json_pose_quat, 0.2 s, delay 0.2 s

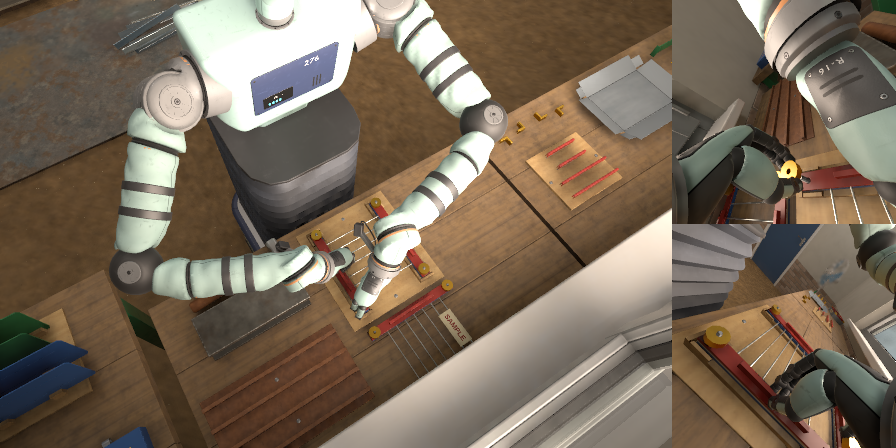R 416 -77 32, 0 1 -100, 1 100 1, 1, tips 13 31 104, 20 44 105, 6 45 105. L 516 -79 62, 0 0 -100, -53 85 0, 17, tips 12 -24 104, 20 -53 106, 6 -54 105. Base. Camera 709 -263 1001, -37 22 -90, 52 85 0
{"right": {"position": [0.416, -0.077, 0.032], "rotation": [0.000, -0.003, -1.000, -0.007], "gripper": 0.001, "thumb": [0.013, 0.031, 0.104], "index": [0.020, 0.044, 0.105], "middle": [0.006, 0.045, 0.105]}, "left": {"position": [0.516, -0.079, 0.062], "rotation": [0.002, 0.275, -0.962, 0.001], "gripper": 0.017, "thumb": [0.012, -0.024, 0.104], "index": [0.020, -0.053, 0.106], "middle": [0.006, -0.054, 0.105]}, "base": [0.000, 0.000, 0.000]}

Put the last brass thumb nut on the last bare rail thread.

{"right": {"position": [0.416, -0.077, 0.030], "rotation": [0.000, -0.002, -1.000, -0.006], "gripper": 0.000, "thumb": [0.014, 0.050, 0.096], "index": [0.017, 0.033, 0.101], "middle": [0.005, 0.038, 0.102]}, "left": {"position": [0.516, -0.077, 0.053], "rotation": [0.001, 0.275, -0.962, 0.003], "gripper": 0.002, "thumb": [0.016, -0.051, 0.093], "index": [0.018, -0.039, 0.100], "middle": [0.005, -0.041, 0.099]}}
